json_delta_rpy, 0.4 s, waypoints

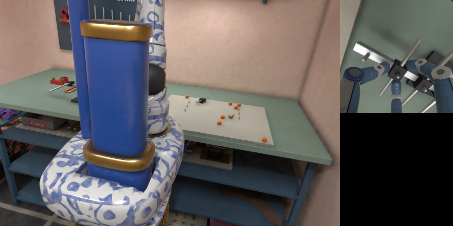R 404 177 91, -2 4 -100, 2 100 3, 33, tips 0 -21 146, 24 14 147, -22 13 147. Base. Camera -657 -236 500, 89 20 -41, 24 -97 6

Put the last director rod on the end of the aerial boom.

{"arm": {"position": {"x": 3.0, "y": -5.2, "z": 27.4}, "rotation": {"roll": 0.0, "pitch": 0.0, "yaw": -0.5}, "grip": 0.42, "thumb": {"thumb_x": 0.0, "thumb_y": -16.6, "thumb_z": 0.0}, "index": {"index_x": 11.3, "index_y": 7.6, "index_z": 0.0}, "middle": {"middle_x": -11.3, "middle_y": 6.3, "middle_z": 0.1}}, "base": {"forward": 0.0, "left": -0.1, "turn_left": 0.0}}
